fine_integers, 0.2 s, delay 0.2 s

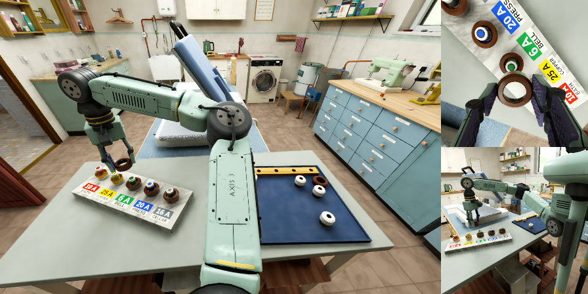R 641 323 146, -1 0 -100, -48 88 0, 49. Base. Camera 243 -1 503, 80 -1 -60, -1 -100 0
64124,32303,14561,7811,-30320,18,4883,0,0,0

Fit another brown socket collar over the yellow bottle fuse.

65113,38017,10273,7849,-30404,-25,4519,0,-4,1
